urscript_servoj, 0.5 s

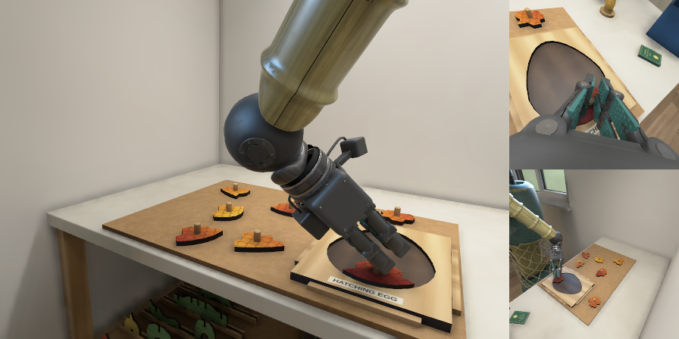R joints 130 21 28 122 66 72 146, 715 -254 61, 49 -56 -67, -75 -66 0, 11. Torso joints 574. Camera 287 -280 256, 86 45 -23, 47 -88 3
servoj([2.2648, 0.3746, 0.4945, 2.1358, 1.1518, 1.2481, 2.5449])
rq_move(231)
set_torso([0.574])

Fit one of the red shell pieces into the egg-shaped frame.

servoj([2.2614, 0.3743, 0.4935, 2.1365, 1.1485, 1.2483, 2.5481])
rq_move(255)
